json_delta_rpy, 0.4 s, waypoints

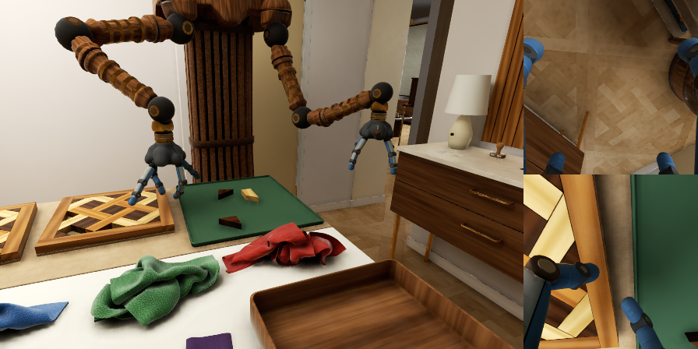R 551 -415 72, 0 -1 -100, 83 56 0, 46, tips 0 -33 179, 146 0 158, 0 33 178, -146 0 158. L 680 392 117, 0 0 -100, 0 -100 0, 195, tips 0 110 179, 110 0 179, 0 -110 179, -110 0 179. Base. Camera 1557 -540 466, -85 41 -32, 43 90 1

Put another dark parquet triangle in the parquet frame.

{"right": {"position": {"x": -32.6, "y": 146.5, "z": -0.4}, "rotation": {"roll": 0.5, "pitch": 0.2, "yaw": -5.7}, "grip": 0.24, "thumb": {"thumb_x": 0.0, "thumb_y": -0.1, "thumb_z": 0.0}, "index": {"index_x": 0.4, "index_y": 0.0, "index_z": 0.1}, "middle": {"middle_x": 0.0, "middle_y": 0.2, "middle_z": 0.0}, "ring": {"ring_x": -0.2, "ring_y": 0.0, "ring_z": -0.2}}, "left": {"position": {"x": 0.0, "y": 0.0, "z": 0.4}, "rotation": {"roll": -0.1, "pitch": 0.0, "yaw": 0.0}}}
